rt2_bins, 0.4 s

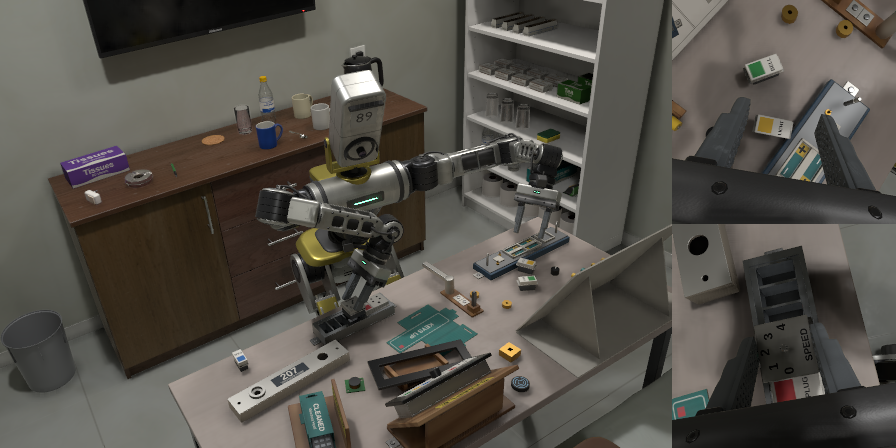R 374 -170 75, 8 -58 -81, -99 -14 0, 44. L 404 346 131, 32 -47 -82, -83 -56 0, 56. Base. Camera 1563 -636 1084, -80 30 -52, 39 91 -9

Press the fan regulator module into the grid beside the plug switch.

0 128 128 111 128 128 128 177 128 128 128 128 128 128 126 128 128 128
